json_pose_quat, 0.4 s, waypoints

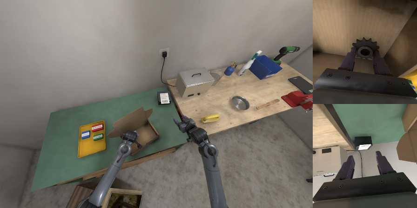R 495 -215 186, 78 20 -59, -24 97 0, 58. L 459 148 27, 25 13 -96, -45 89 0, 47. Base. Camera 227 -10 875, 51 -8 -86, -15 -99 0
{"right": {"position": [0.495, -0.215, 0.186], "rotation": [0.450, -0.111, 0.885, 0.055], "gripper": 0.058}, "left": {"position": [0.459, 0.148, 0.027], "rotation": [0.138, -0.229, 0.963, 0.032], "gripper": 0.047}, "base": [0.000, 0.000, 0.000]}

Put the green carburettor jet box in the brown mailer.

{"right": {"position": [0.495, -0.215, 0.187]}, "left": {"position": [0.444, 0.152, 0.112], "rotation": [0.135, -0.229, 0.964, 0.033]}}
